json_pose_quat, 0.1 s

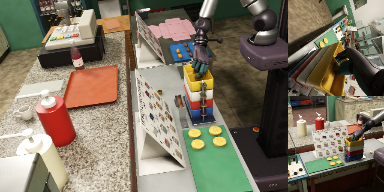R 438 172 203, 40 10 -91, -9 99 7, 0, tips 15 45 123, 23 57 125, 6 57 124, -10 43 56, -22 41 51. Base. Camera 688 1254 872, 1 -83 -56, -99 7 -13
{"arm": {"position": [0.438, 0.172, 0.203], "rotation": [0.207, -0.039, 0.977, 0.042], "gripper": 0.000, "thumb": [0.015, 0.045, 0.123], "index": [0.023, 0.057, 0.125], "middle": [0.006, 0.057, 0.124], "ring": [-0.010, 0.043, 0.056], "little": [-0.022, 0.041, 0.051]}, "base": [0.000, 0.000, 0.000]}

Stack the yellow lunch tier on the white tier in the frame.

{"arm": {"position": [0.437, 0.170, 0.200], "rotation": [0.207, -0.040, 0.977, 0.042], "thumb": [0.016, 0.073, 0.107], "index": [0.020, 0.041, 0.117], "middle": [0.006, 0.044, 0.117], "ring": [-0.011, 0.043, 0.055]}}
